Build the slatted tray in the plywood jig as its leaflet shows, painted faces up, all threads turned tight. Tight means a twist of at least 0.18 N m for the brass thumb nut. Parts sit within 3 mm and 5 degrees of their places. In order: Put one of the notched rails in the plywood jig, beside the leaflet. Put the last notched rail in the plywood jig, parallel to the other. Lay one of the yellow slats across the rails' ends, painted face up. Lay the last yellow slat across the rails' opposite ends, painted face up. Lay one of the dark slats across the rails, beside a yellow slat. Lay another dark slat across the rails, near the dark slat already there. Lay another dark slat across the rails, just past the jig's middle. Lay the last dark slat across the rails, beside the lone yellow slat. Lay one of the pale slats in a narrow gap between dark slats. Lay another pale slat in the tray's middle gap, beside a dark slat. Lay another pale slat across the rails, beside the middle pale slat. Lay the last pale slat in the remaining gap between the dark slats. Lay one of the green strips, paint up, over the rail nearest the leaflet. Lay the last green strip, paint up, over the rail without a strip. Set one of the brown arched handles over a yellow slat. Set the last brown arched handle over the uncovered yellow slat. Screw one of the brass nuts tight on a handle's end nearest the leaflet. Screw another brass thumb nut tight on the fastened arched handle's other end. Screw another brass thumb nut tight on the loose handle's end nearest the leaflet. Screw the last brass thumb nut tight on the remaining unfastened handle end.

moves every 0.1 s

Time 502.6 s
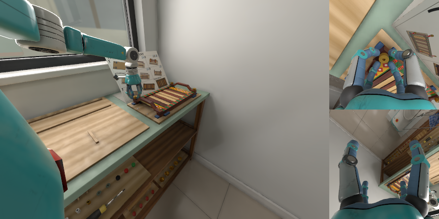C532 R576483283500600500426500567126t500427623i572500623m500572623r428500623e606458224 L462565394500600500420500560030t500522623i522500623m500478623r478500623e421494337 E542532

L499499499501442500500e500506499
L500499499500442501500
L500498499500442500500
L500498500501442500500
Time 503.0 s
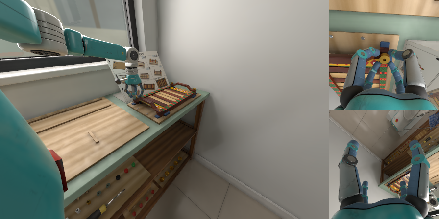C532 R576483283500600500426500567126t500427623i572500623m500572623r428500623e606458224 L462565394500600500402500479030t500522623i522500623m500478623r478500623e421495336 E542532

L499499500501454501500
L499499499500477500500
L500498499
hold
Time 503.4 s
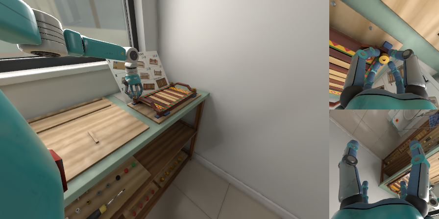C532 R576483283500600500426500567126t500427623i572500623m500572623r428500623e606458224 L462565394500600500419500441030t500522623i522500623m500478623r478500623e421496336 E542532

hold
L500498500500501500500t500495500i495500500m500504500r504500500
L500498500500502500500
L499499499500503500500t500495500i495500500m500504500r505500500
L499499499500506500500t500495500i495500500m500504500r505500500
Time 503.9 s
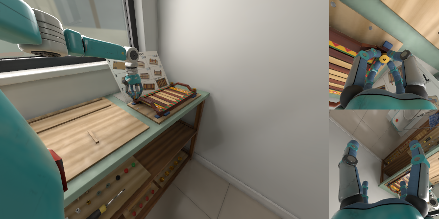C532 R576483283500600500426500567126t500427623i572500623m500572623r428500623e606458224 L462565394500600500418500443022t500517623i518500623m500482623r482500623e421496336 E542532

L499499499500514500500t500501500i495500500m500504500r505500500
L500499500500523500500t500501500i500500499m500502500r501500500
L500499500500536500500t500491496i488500494m500511495r512500494
L499499499500547499500t500482491i477500486m500522487r523500486
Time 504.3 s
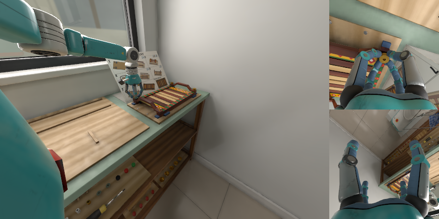C532 R576483283500600500426500567126t500427623i572500623m500572623r428500623e606458224 L462565394500600500404500474020t500517623i516500623m500484623r484500623e421495336 E542532

L499499499499552499500t500477485i469500478m500529479r530500478
L500499499499553500500t500478486i470500479m500528480r529500479
L500498500500554500500t500479487r529500480
L500498499500554499500r528500481
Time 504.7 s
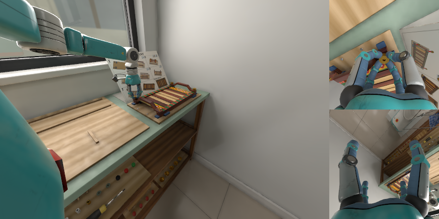C532 R576483283500600500426500567126t500427623i572500623m500572623r428500623e606458224 L462566394500600500408500540016t500515622i515500622m500485622r485500622e421494337 E542532

L500498499500553499500
L500498499500553500500
L500498499499554500500
L500498499499554500500
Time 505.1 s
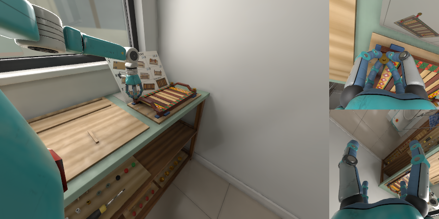C532 R576483283500600500426500567126t500427623i572500623m500572623r428500623e606458224 L462566394500600500473500596016t500515622i515500622m500485622r485500622e421493337 E542532

L500499499499553499500
L500498499500553499500
L500498499500553499500
L500499499499554500500
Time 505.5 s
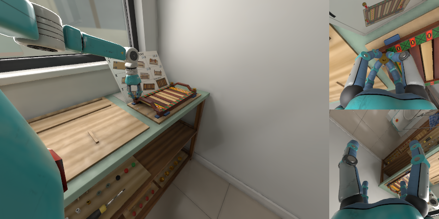C532 R576483283500600500426500567126t500427623i572500623m500572623r428500623e606458224 L462566394500600500549500587016t500515622i515500622m500485622r485500622e421493337 E542532

L500498499499553500500
L500498499499553499500
L499498499499554499500
L499498499500551499500
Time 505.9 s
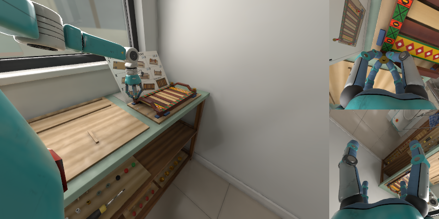C532 R576483283500600500426500567126t500427623i572500623m500572623r428500623e606458224 L462566394500600500596500527016t500515622i515500622m500485622r485500622e421492337 E542532

L500498499500540500500
L500498499500527500500
L500498500500521500500
L499498499500520500500
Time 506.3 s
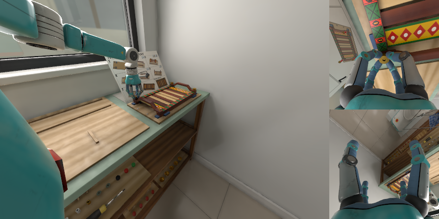C532 R576483283500600500426500567126t500427623i572500623m500572623r428500623e606458224 L462566394500600500598500480016t500514622i515500622m500485622r485500622e421492337 E542532

L499498499500520500500
L499499500499519500500
L499498500499519500500
L500498499500519500500
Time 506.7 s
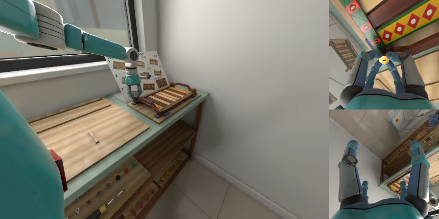C532 R576483283500600500426500567126t500427623i572500623m500572623r428500623e606458224 L462566394500600500588500453016t500515622i515500622m500485622r485500622e421491338 E542532

L500498499500520500500
L499498499500520500500t500479486i471499480r528499481
L500498499500520500500
L500498500500519500500
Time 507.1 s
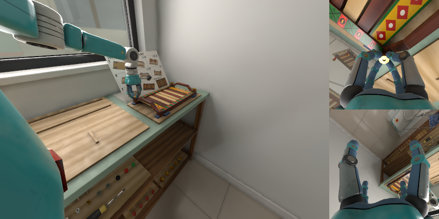C532 R576483283500600500426500567126t500427623i572500623m500572623r428500623e606458224 L462566394500600500571500429016t500514622i515500622m500485622r485500622e421491337 E542532

L499498500500519500500i471499480r528499481
L499498499500520500500i471499480r528499481
L500498499500520500500i471499480r528499481
L500498499500519500500i471499480r528499481
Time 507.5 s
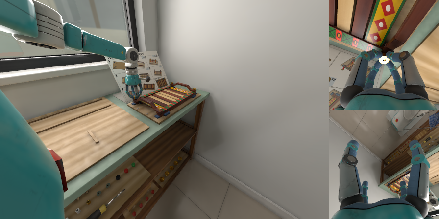C532 R576483283500600500426500567126t500427623i572500623m500572623r428500623e606458224 L462566394500600500547500412016t500514622i515500622m500485622r485500622e421491337 E542532

L500498499500519500500i471499480r528498481
L500498499499520500500i471498480r528498481
L500498500499520500500i471498480r528498481
L500498499500520500500i471498480r528498481
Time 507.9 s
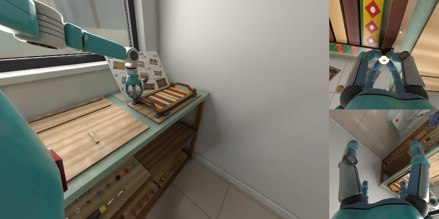C532 R576483283500600500426500567126t500427623i572500623m500572623r428500623e606458224 L462566394500600499520499402016t500514622i515500622m500485622r485500622e421491338 E542532

L500498499500519499500i471498480r528498481
L499498500500519499500i471498480r528498481
L500498500500520500500i471498480r528498481
L500498499500520500500i471498480r528498481
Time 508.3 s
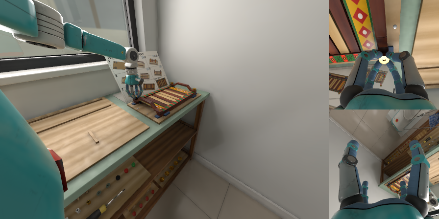C532 R576483283500600500426500567126t500427623i572500623m500572623r428500623e606458224 L462566394500600500491500400016t500515622i515500622m500485622r485500622e421491338 E542532

L500498499500520500500i471498480r528498481
L500498499500520500500i471498480r528498481
L500498499500520500500i471498480r528498481
L500498500500518500500i471498480r528498481
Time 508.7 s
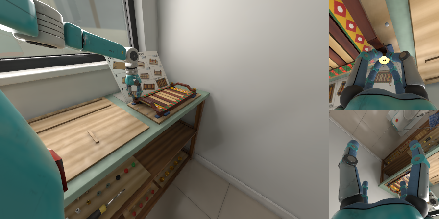C532 R576483283500600500426500567126t500427623i572500623m500572623r428500623e606458224 L462566394500600500466500406016t500515622i515500622m500485622r485500622e421490338 E542532

L500498500500512500500i471498480r528498481
Li471498480r528498481
Li471498480r528498481
Li471498480r528498481
Lt500483490i477498486m500522487r522498487
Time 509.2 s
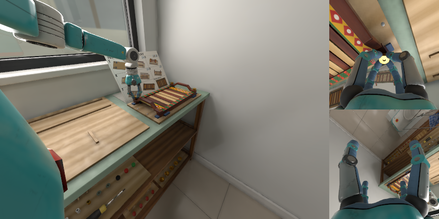C532 R576483283500600500426500567126t500427623i572500623m500572623r428500623e606458224 L462566394500600500453500412016t500515622i515500622m500485622r485500622e421490338 E542532

L500498499500497500500t500494497i492499496m500508496r508499496
L499498499500493500500t500501500i501500500m500499500r499500500
L499498499500485500500t500502500i502500500m500498500r498500500
L499498499500476500500t500503500i503500500m500497500r497500500
